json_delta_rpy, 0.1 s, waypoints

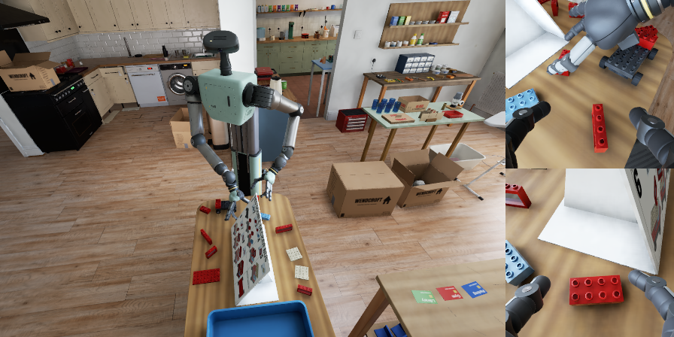R 393 274 851, 40 63 -67, 85 -53 2, 81, tips 0 -50 145, 23 103 129, 0 48 147, -23 103 129. L 226 281 899, 77 -31 -55, -39 -92 -4, 82, tips 0 51 145, 23 -100 132, 0 -49 147, -23 -98 133. Base. Camera 1146 782 1883, -69 -40 -61, -48 88 -3

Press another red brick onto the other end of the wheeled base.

{"right": {"position": {"x": 2.4, "y": -4.4, "z": -15.0}, "rotation": {"roll": -0.3, "pitch": -0.2, "yaw": 0.3}, "grip": 0.56, "thumb": {"thumb_x": 0.0, "thumb_y": 4.9, "thumb_z": 0.0}, "index": {"index_x": 0.0, "index_y": -0.1, "index_z": 0.1}, "middle": {"middle_x": 0.0, "middle_y": -4.9, "middle_z": 0.0}, "ring": {"ring_x": 0.0, "ring_y": -0.1, "ring_z": 0.1}}, "left": {"position": {"x": 0.4, "y": -0.6, "z": 0.1}, "rotation": {"roll": 0.2, "pitch": -0.1, "yaw": -0.6}, "grip": 0.66, "thumb": {"thumb_x": 0.0, "thumb_y": -0.4, "thumb_z": 0.0}, "index": {"index_x": 0.0, "index_y": -3.5, "index_z": -3.5}, "middle": {"middle_x": 0.0, "middle_y": -0.7, "middle_z": -0.2}, "ring": {"ring_x": 0.0, "ring_y": -4.2, "ring_z": -4.1}}, "base": {"forward": -0.4, "left": 0.2, "turn_left": 0.0}}
